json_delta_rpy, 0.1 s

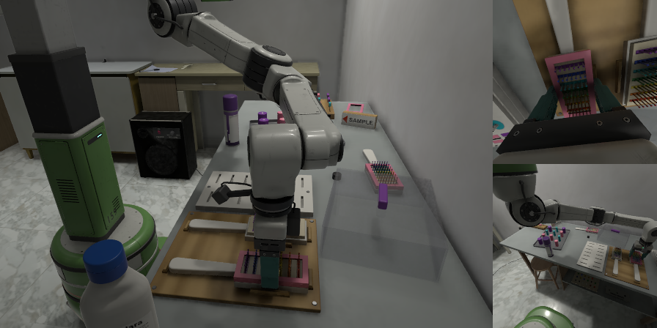R 653 -536 886, 0 0 -100, 0 100 0, 67. Base. Camera 690 -987 1314, -15 88 -45, 99 15 -3

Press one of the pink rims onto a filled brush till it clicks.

{"arm": {"grip": 0.66}}
